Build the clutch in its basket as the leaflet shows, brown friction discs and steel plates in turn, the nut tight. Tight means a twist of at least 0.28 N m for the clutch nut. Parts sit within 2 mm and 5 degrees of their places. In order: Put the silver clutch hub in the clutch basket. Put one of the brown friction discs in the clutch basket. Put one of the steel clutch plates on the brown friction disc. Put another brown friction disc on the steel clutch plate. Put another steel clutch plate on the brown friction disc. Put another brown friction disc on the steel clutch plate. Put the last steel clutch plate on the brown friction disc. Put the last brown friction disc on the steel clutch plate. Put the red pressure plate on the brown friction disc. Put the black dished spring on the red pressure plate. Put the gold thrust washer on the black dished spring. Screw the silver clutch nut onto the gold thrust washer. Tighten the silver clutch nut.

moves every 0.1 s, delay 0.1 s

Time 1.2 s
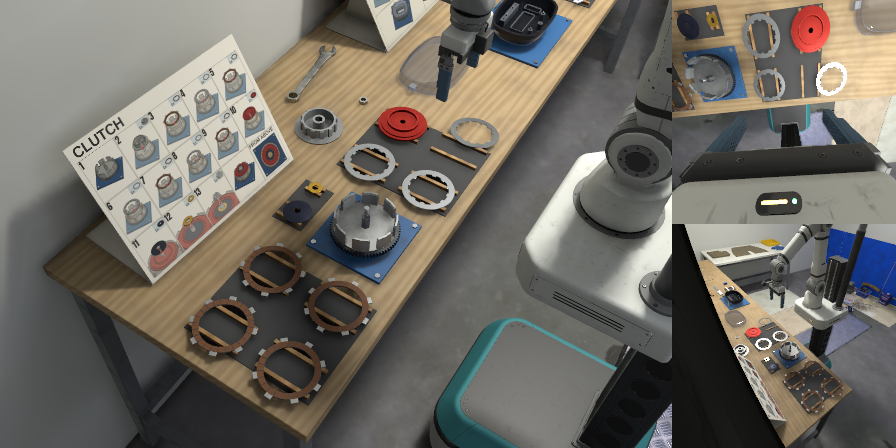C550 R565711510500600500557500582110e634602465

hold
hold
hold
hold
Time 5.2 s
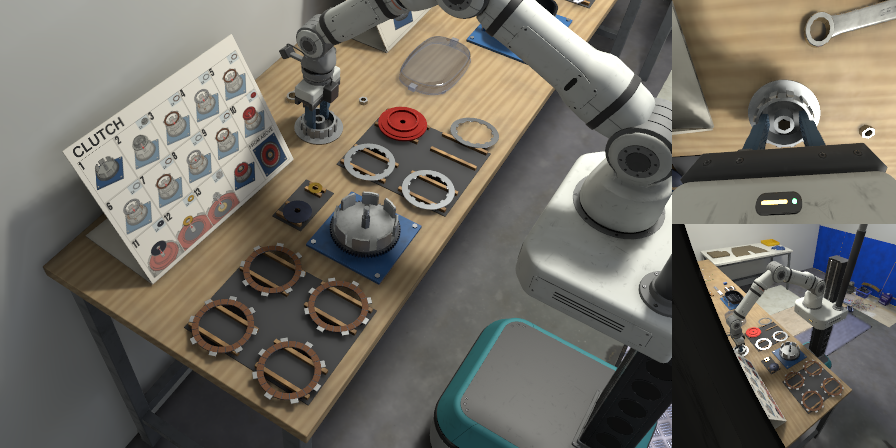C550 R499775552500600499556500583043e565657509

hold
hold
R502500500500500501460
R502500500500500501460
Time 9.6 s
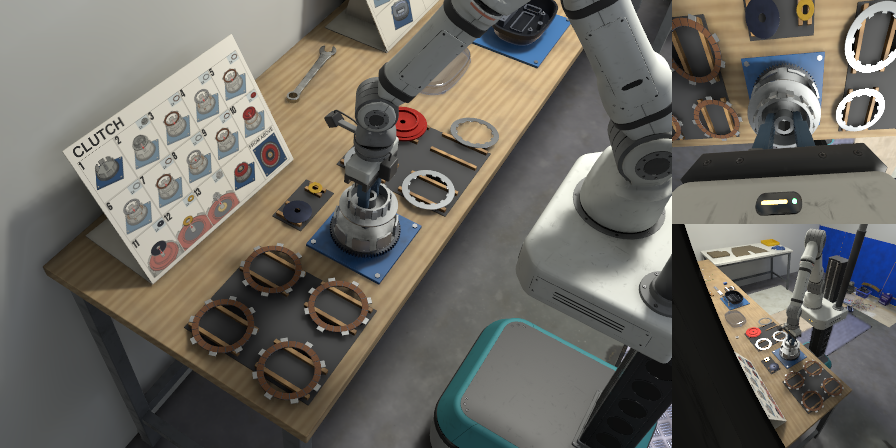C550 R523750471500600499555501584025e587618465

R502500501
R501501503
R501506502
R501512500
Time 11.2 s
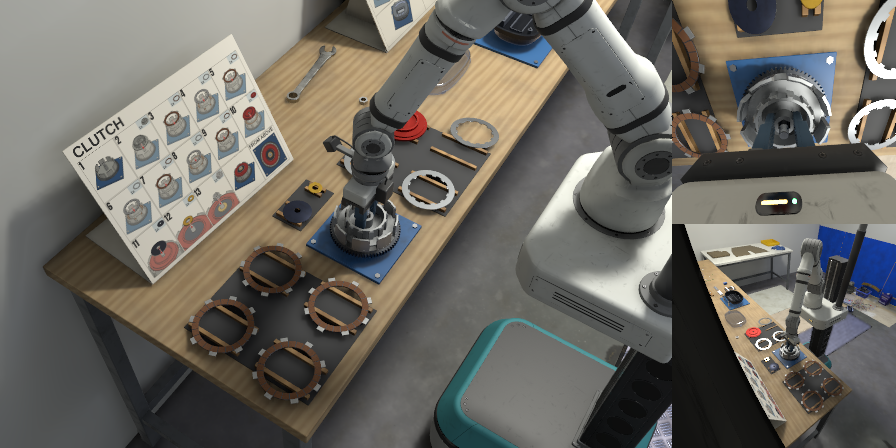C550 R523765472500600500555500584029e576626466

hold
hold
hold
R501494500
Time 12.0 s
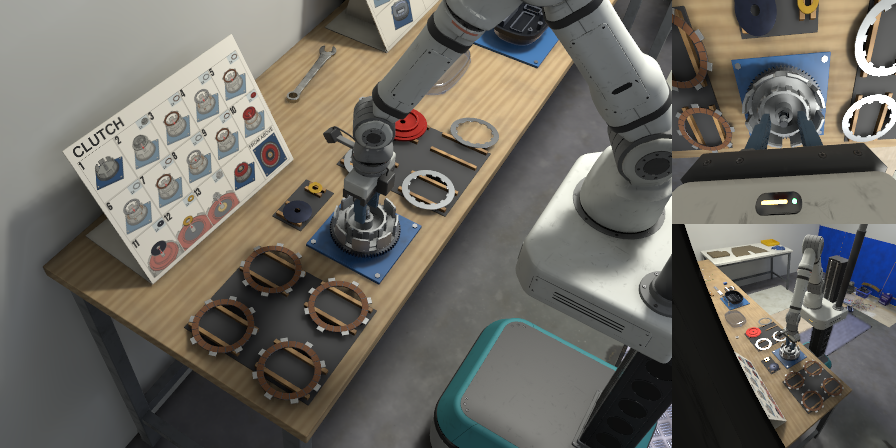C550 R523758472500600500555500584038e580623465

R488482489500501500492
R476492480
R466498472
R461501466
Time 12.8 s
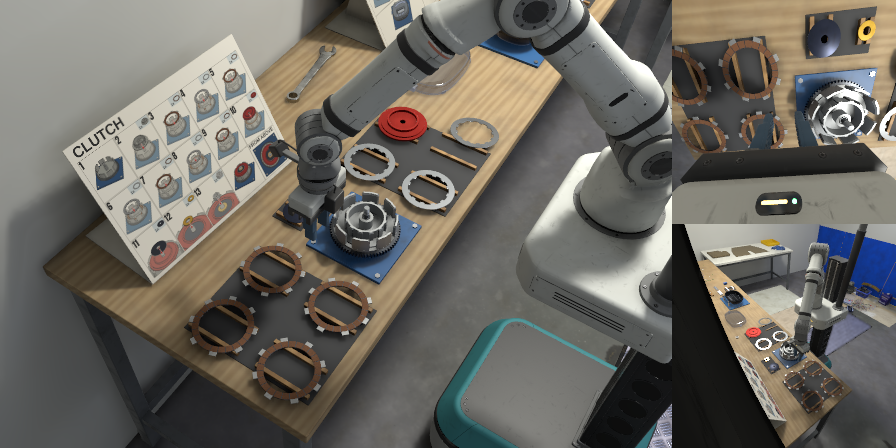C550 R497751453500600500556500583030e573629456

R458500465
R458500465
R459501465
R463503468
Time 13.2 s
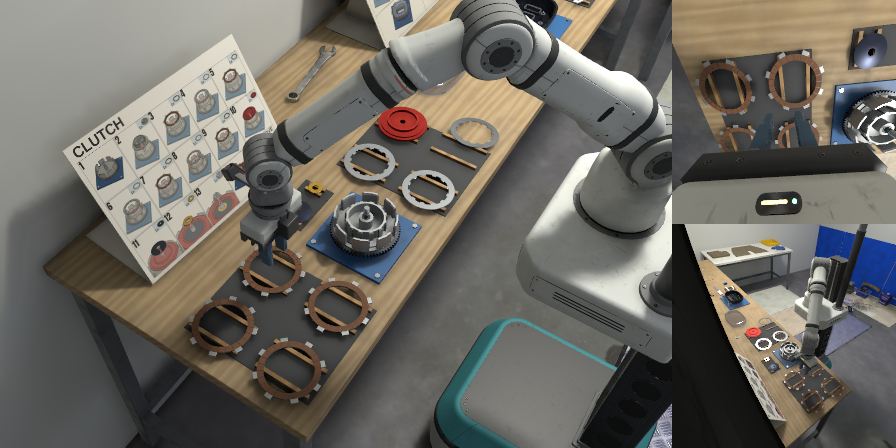C550 R478751438501600500557500582030e562641449

R469507473500501501500
R480519482
R490531490
R497536497
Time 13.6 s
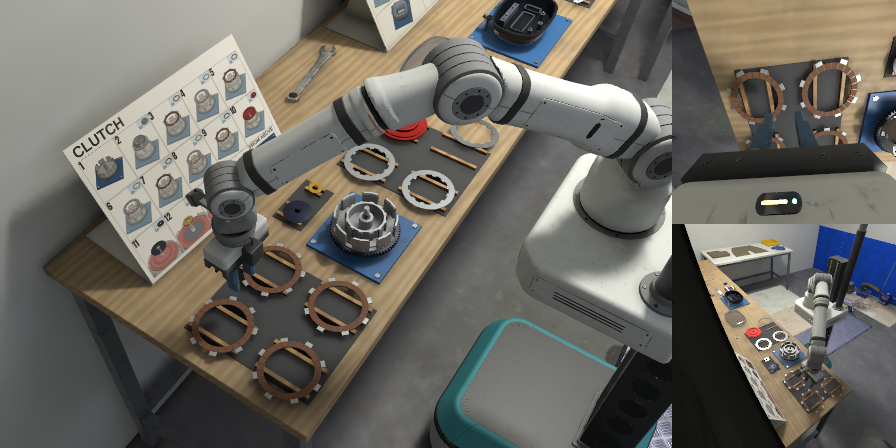C550 R465756429500600500558500582030e554656443

R500533499
R502525500
R503517500
hold
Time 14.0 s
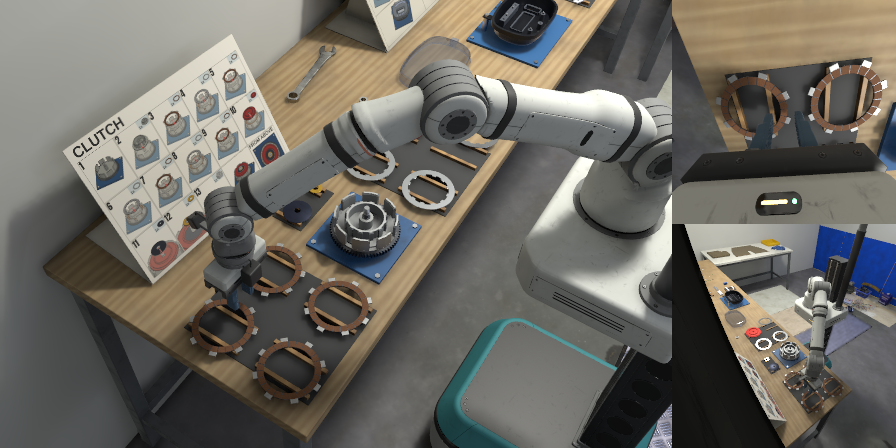C550 R464769428500600500557500582030e550665442

R502502501
hold
R502500500
R502501500
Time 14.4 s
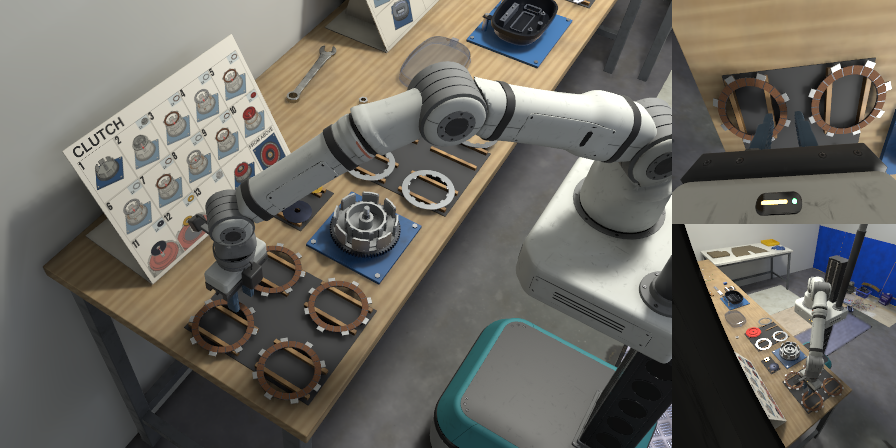C550 R464770429500600500557500582030e549666442

R502506500
R501511501
R500513501
R500512501
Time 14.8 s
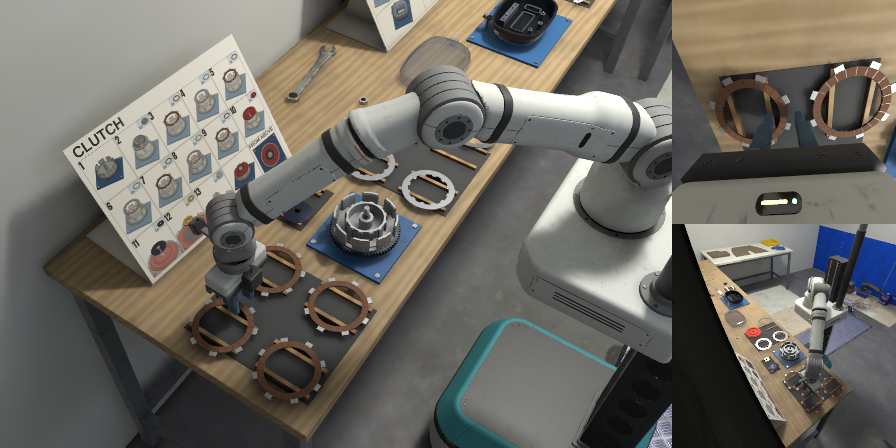C550 R464774429500600500557500582030e548669442

R501507500
R502504500
hold
R503501500500500500470
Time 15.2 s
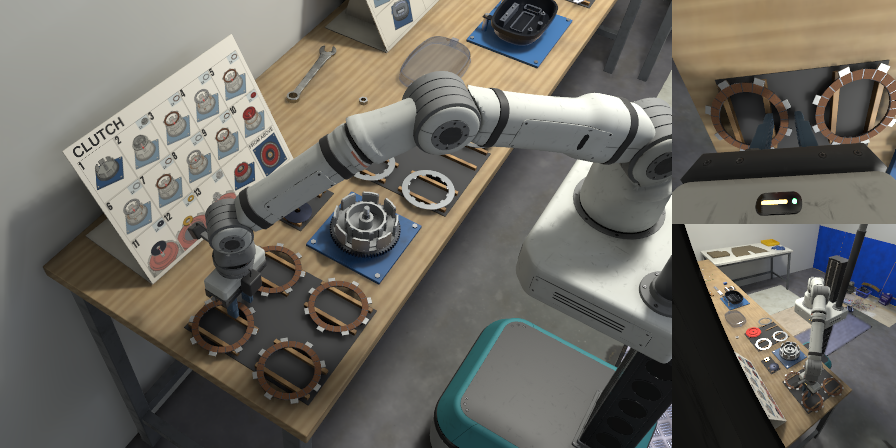C550 R464775429500600500557500582030e548670442

hold
hold
hold
hold
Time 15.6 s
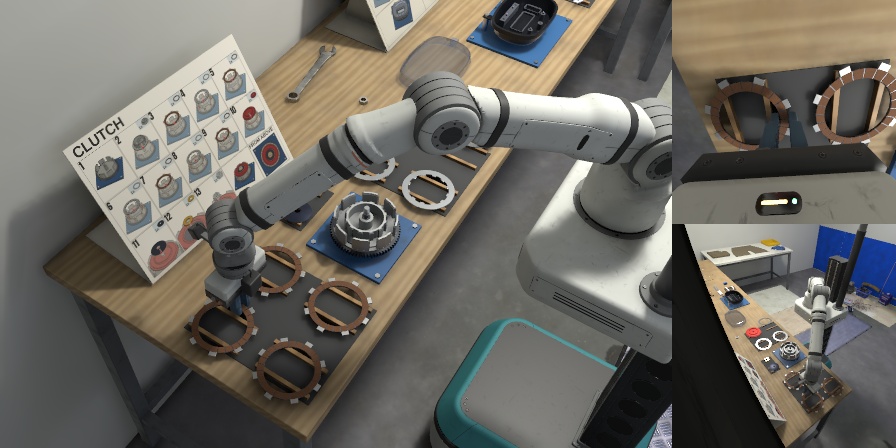C550 R464775429500600500557500582013e548670442

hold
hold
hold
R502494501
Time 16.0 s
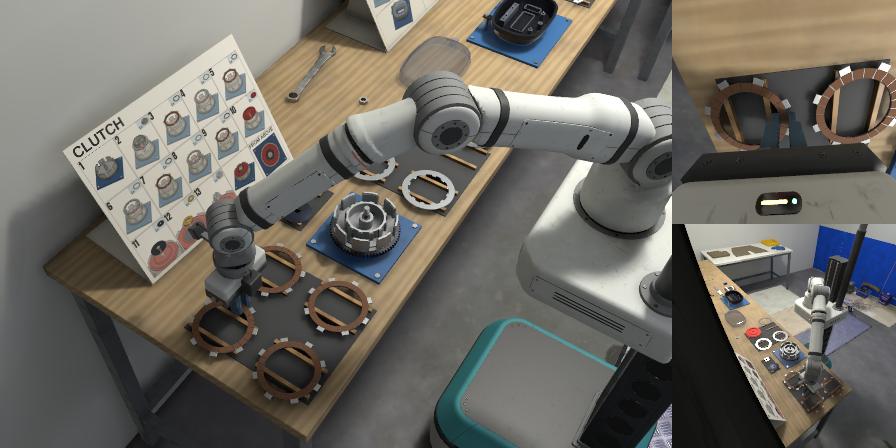C550 R464775429500600500557500582012e548670442

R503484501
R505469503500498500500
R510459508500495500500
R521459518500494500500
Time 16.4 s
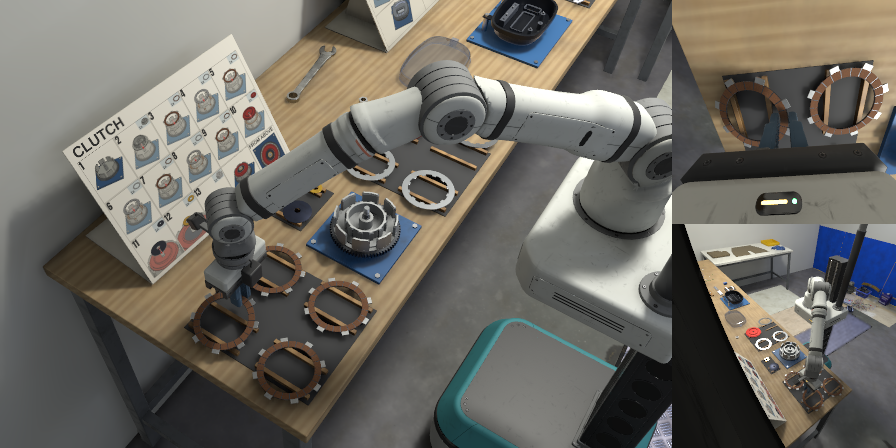C550 R465767430500600500556500583014e549666442

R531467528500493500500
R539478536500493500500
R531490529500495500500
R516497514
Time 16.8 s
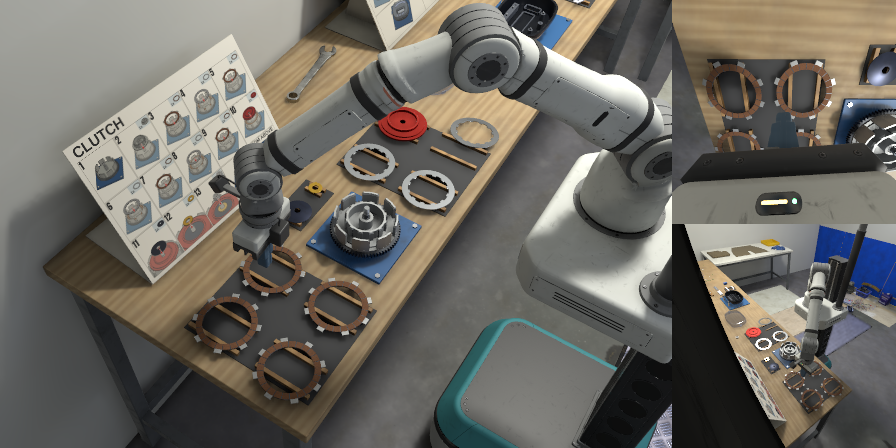C550 R478755441500600499547501588000e559646448

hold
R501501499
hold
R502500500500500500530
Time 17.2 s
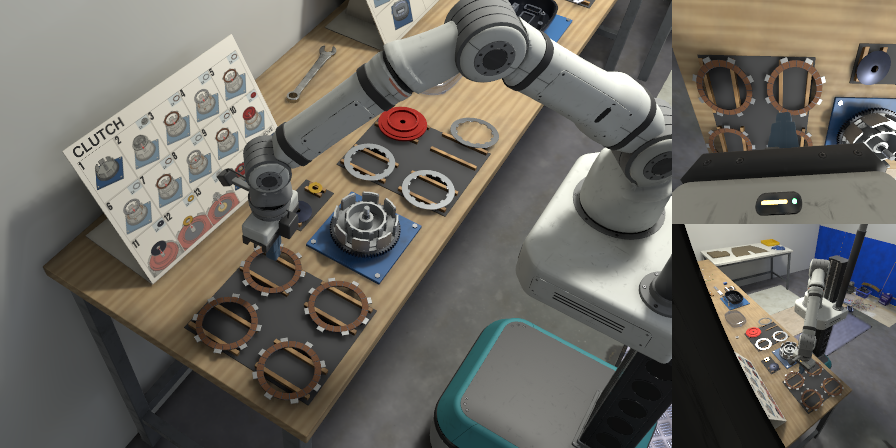C550 R479755443500600499546501589000e561643450

R500503498
R496507495500501500500
R491514489500503500500
R486521484500504500500
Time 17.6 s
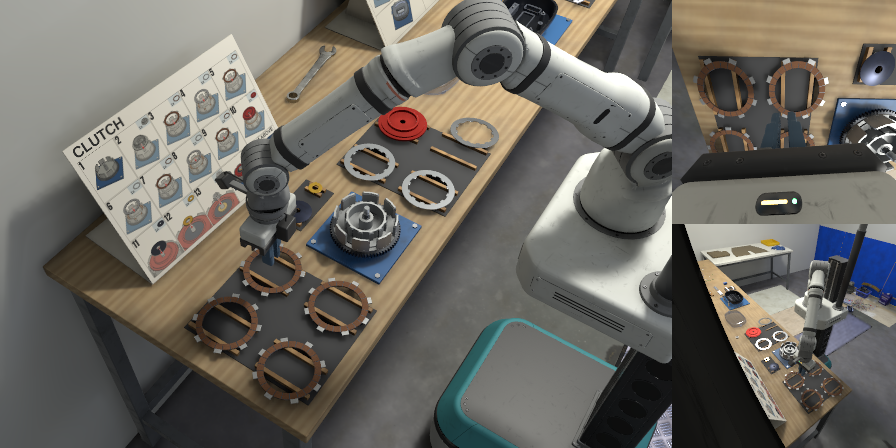C550 R478756441500600499547501588015e560644450

R483525481500504500500
R482526481500504501500
R484523484500504501500
R487518486500504501500
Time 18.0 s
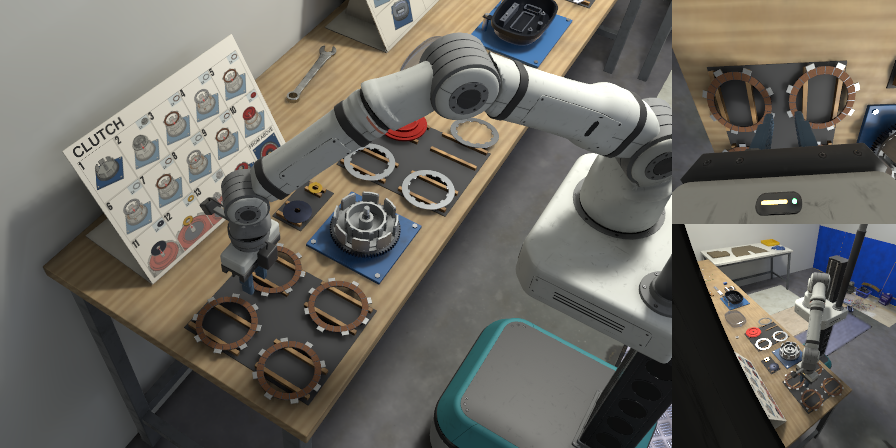C550 R470767434500600500553500585030e553656446

R492513490
R496509494500501500500
R499504497
hold
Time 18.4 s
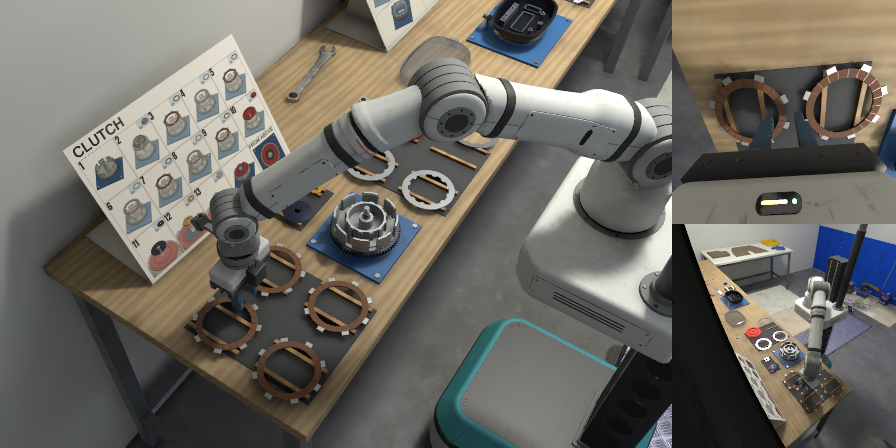C550 R466772431500600500555500583030e550665443

hold
hold
hold
hold
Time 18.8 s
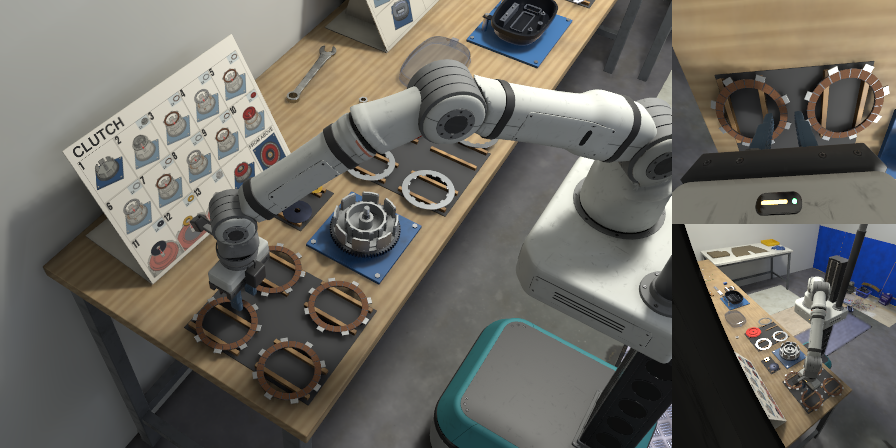C550 R465772430500600500555500583030e549666443

R501504501
R501508501
R501510501
R501508500
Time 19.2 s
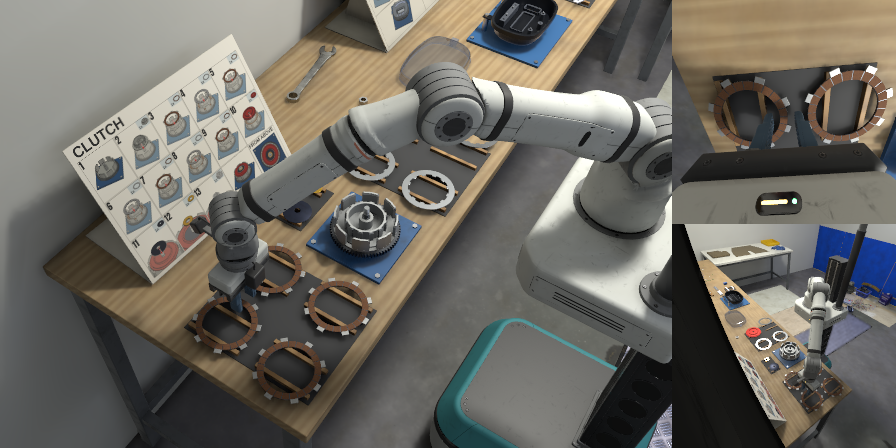C550 R465774431500600500555500583030e549667443

R502505500501501501500
R502502500
R502501500500500500500
R502500500
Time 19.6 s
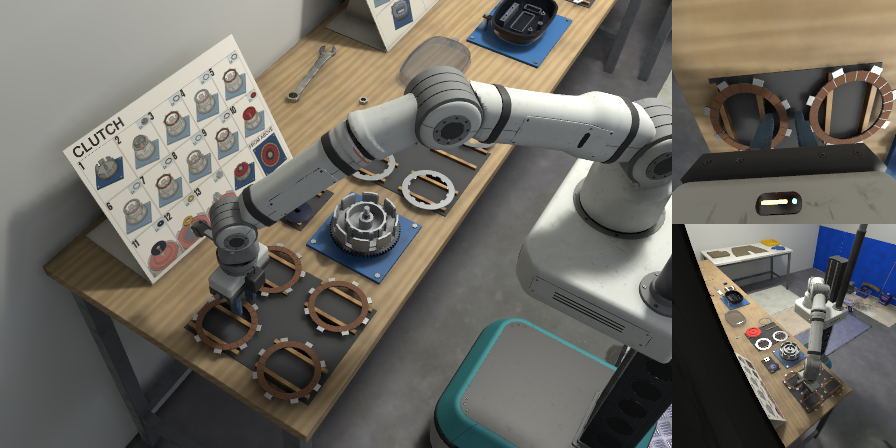C550 R465776431500600501556500583030e548668443

R502500500500500500470
hold
hold
hold
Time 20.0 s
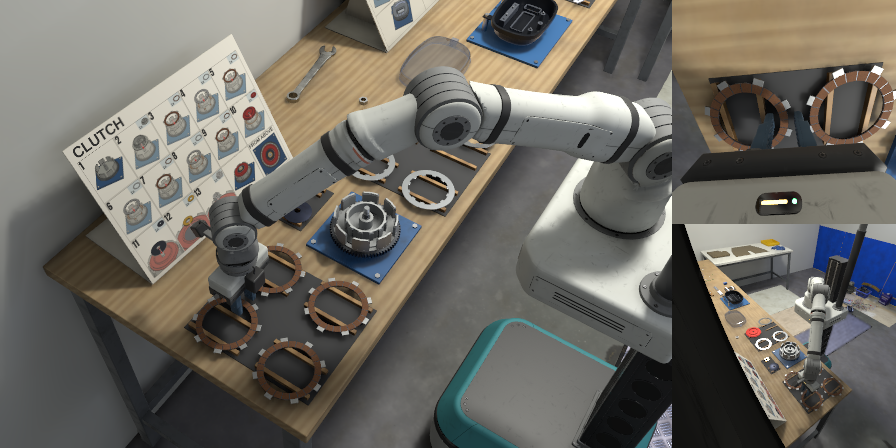C550 R465776430500600500556500583024e548669443

hold
hold
hold
hold
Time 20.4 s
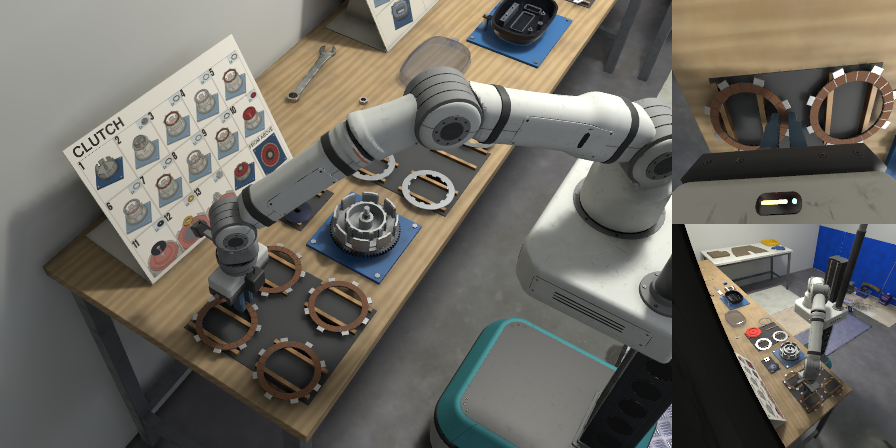C550 R465776430500600500556500583012e548669443

hold
hold
hold
hold
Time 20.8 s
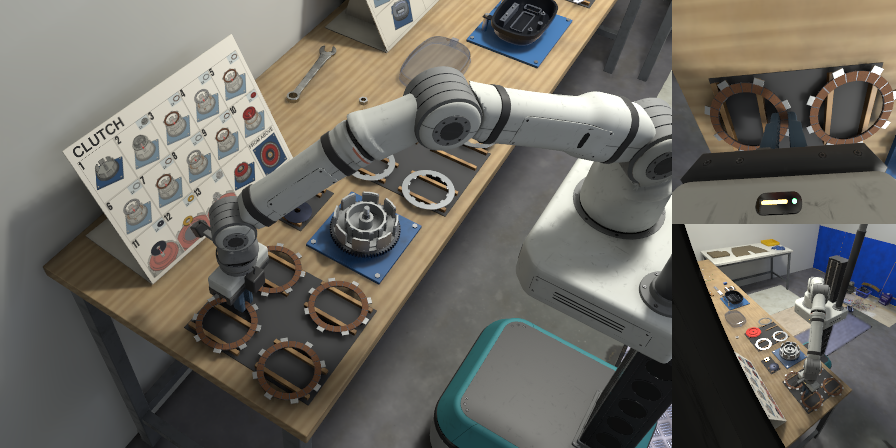C550 R465776430500600500556500583012e548669443

R503500501
hold
hold
hold
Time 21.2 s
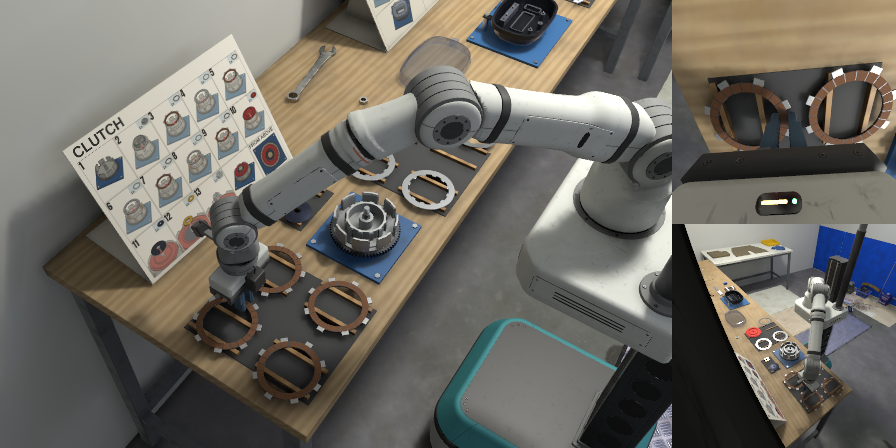C550 R465776431500600500556500583012e548668443

R502493500500499500500
R503484500500498500500
R506471503500496501500
R512463508500495500500
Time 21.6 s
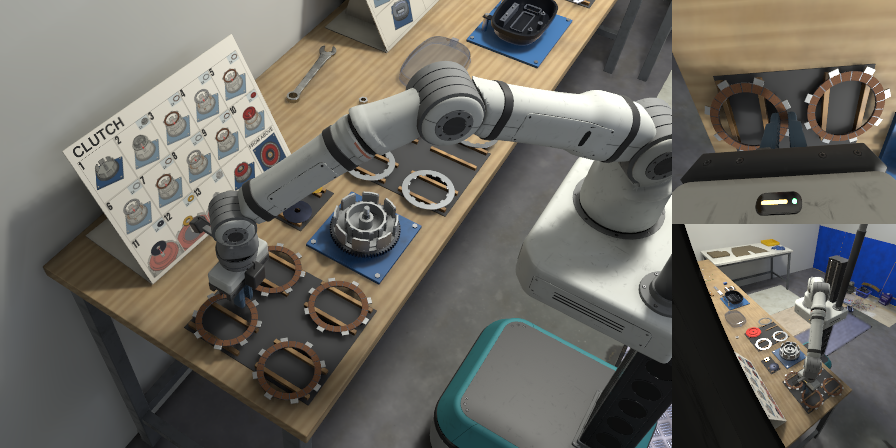C550 R465771431500600500554500584012e549666443

R521462519500494500500
R531468528500494500500
R538479535500494500500
R541488537500493500500
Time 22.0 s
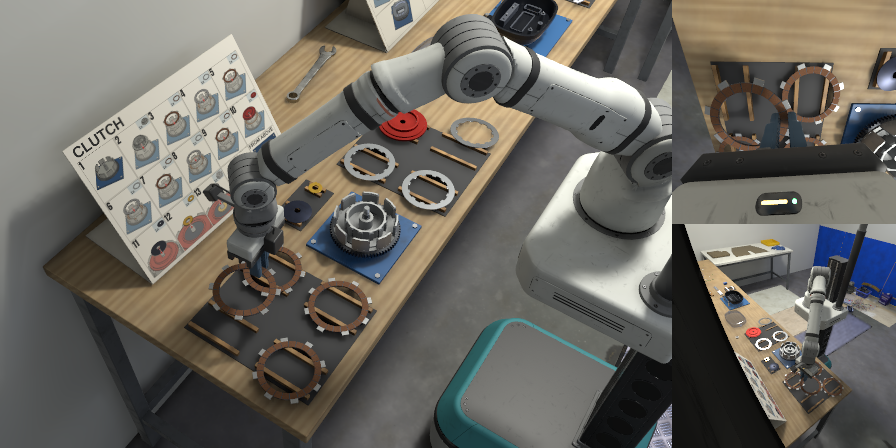C550 R475757439499600500546501589012e557650447

R542495539501493499500
R543497539501493499500
R543498539500493500500
R543498539500493500500
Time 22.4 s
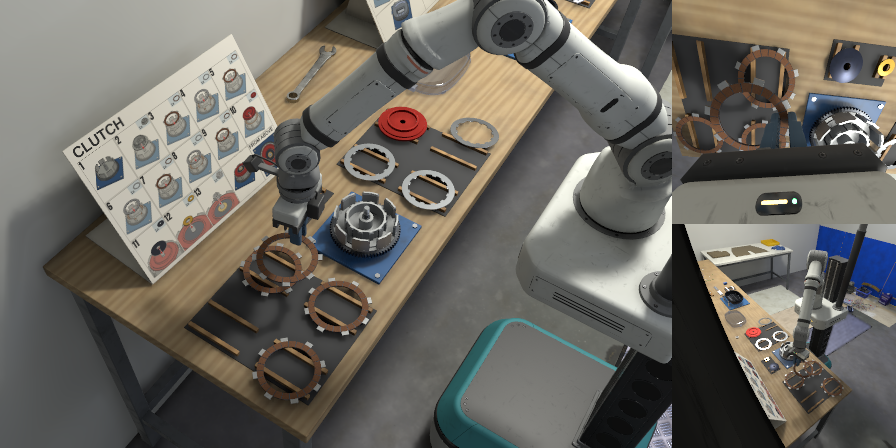C550 R493755455499600500537500593012e567635455

R542498540501494500500
R542499539501494499500
R541499538501493499500
R539499536500493500500
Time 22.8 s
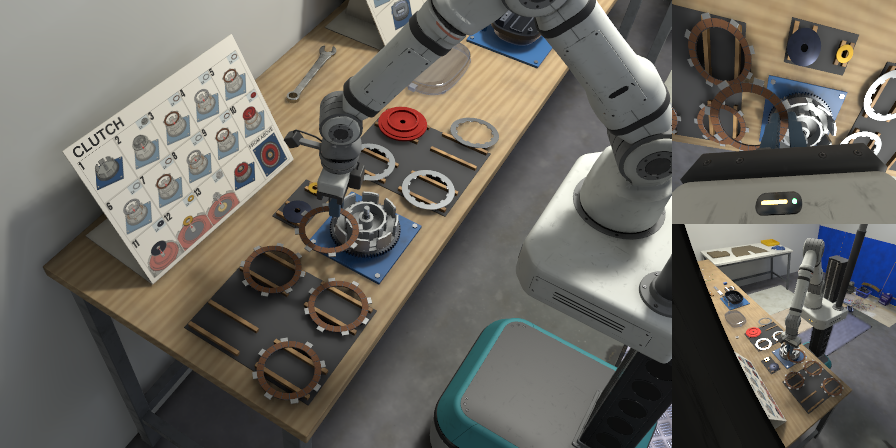C550 R510754471500600500528500596012e576626463

R534498531500495500500
R528498524500496500500
R519499516501497500500
R513500511501498500500
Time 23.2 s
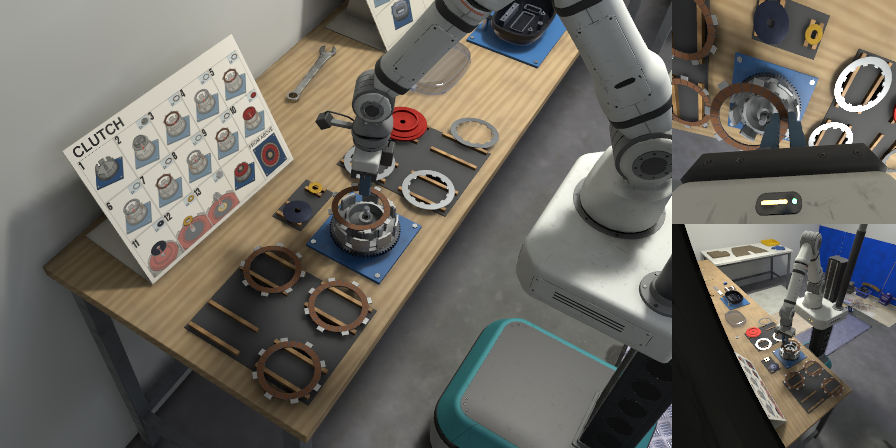C550 R523753482499600500520501598012e584620470

hold
hold
hold
hold
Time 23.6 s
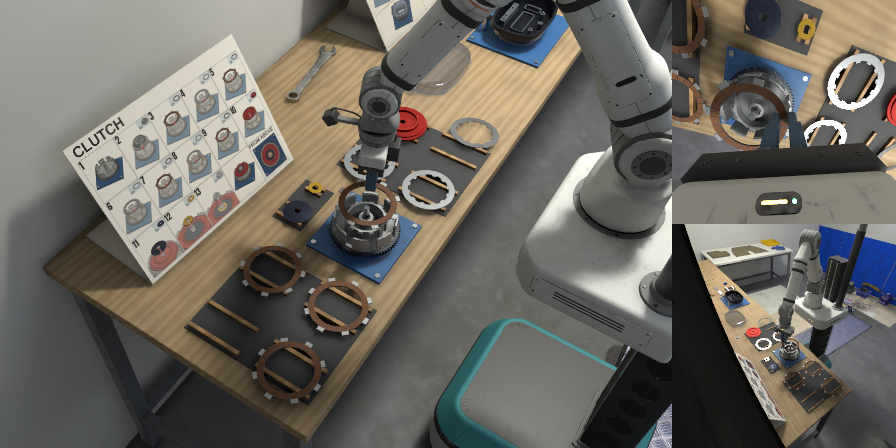C550 R525753484499600500519500598012e586619471

R502500500
R502503500
R502507500
R502512499
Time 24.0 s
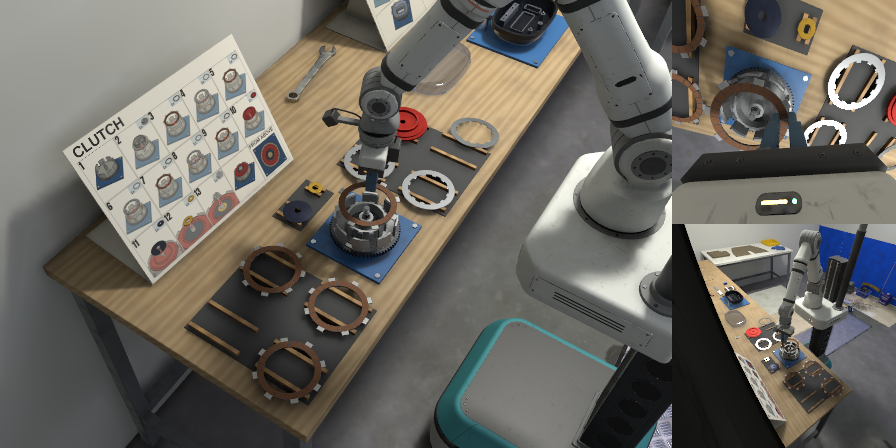C550 R526754484499600500519500598012e586619471

R501515500
R501515500
R501511500
R502507499
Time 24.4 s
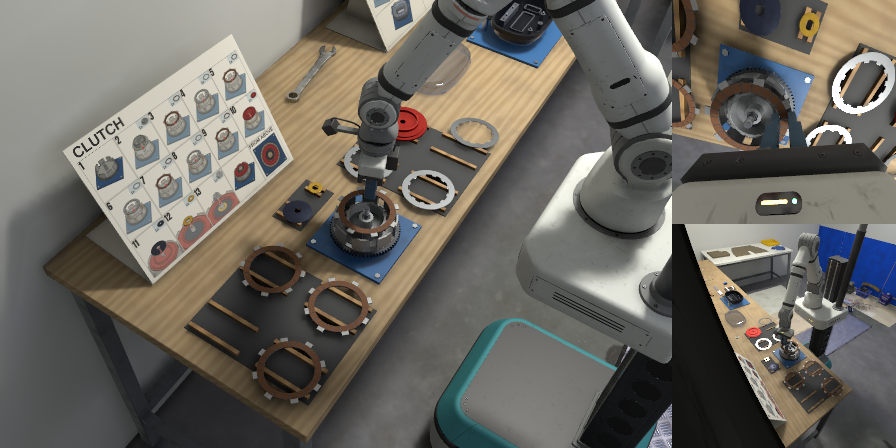C550 R525760484499600500519500598012e582622472

R502504499
R501502500500500500518
R501501500
hold
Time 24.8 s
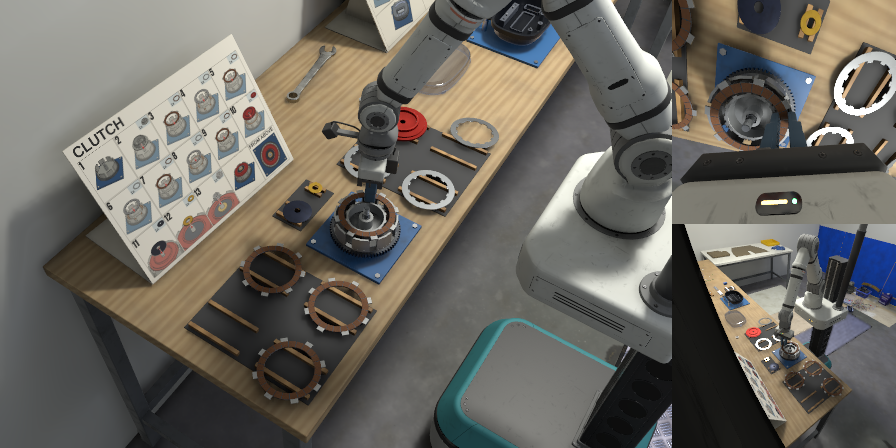C550 R525761484500600500519500598012e580623472

hold
hold
hold
hold
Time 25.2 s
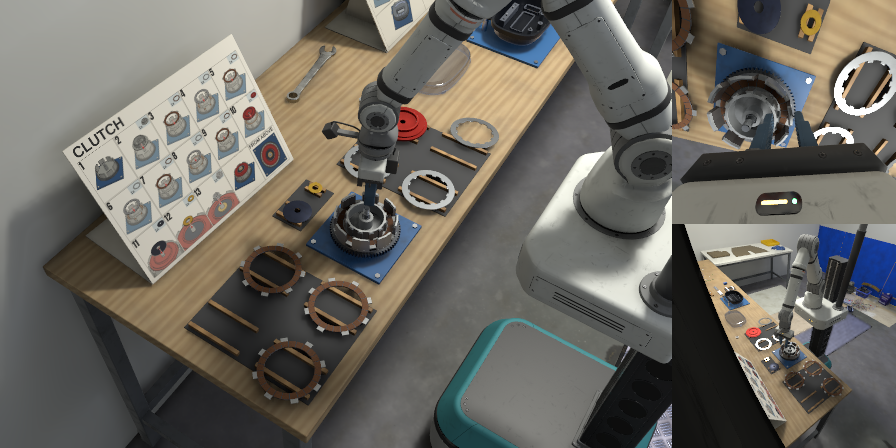C550 R526761484500600500519500598030e580623472

hold
R502495500500501500500
R504489503499503500500
R513487512499506500500
